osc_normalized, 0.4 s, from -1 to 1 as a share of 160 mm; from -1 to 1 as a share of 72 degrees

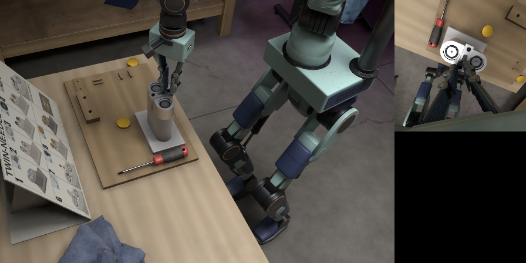R 480 -61 990, 0 1 -100, 50 -87 -1, 15. Camera 959 657 1851, -41 -49 -77, -83 55 9

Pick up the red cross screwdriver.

[0.024, 0.113, 0.125, -0.018, -0.011, 0.165, 0.39]
